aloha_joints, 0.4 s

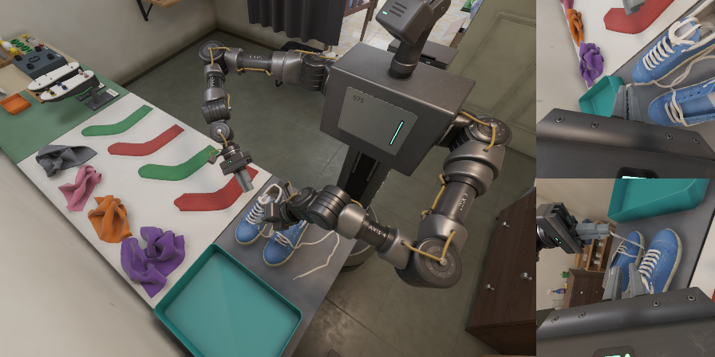R joints 92 71 -107 123 -21 11 -58, 482 -229 189, 30 79 -53, 49 -61 -63, 14. L joints 82 9 -78 99 -60 -25 32, 548 -113 188, 34 -60 -73, -57 49 -66, 1. Torso joints 719. Base. Camera 767 148 920, -41 -39 -83, -65 76 -4
[1.424, 0.158, -1.367, 1.722, -1.050, -0.430, 0.559, 0.01, 1.610, 1.233, -1.875, 2.144, -0.374, 0.189, -1.021, 0.12, 0.719, 0.000, 0.000, 0.000]

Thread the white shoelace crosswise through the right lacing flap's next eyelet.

[1.370, 0.107, -1.284, 1.515, -1.145, -0.231, 0.860, 0.00, 1.610, 1.233, -1.875, 2.145, -0.374, 0.188, -1.021, 0.12, 0.719, 0.000, 0.000, 0.000]
